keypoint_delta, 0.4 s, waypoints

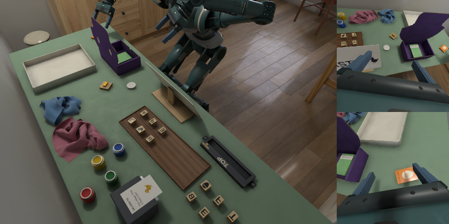R -432 682 1313, -39 69 -61, -84 1 55, 104. L -38 534 934, -73 65 -21, -27 0 96, 110. Base. Camera 788, -1 76 65, 100 1 0

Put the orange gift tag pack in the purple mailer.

R472502535500501500499500499 L500500500500500500500499500 B501500500
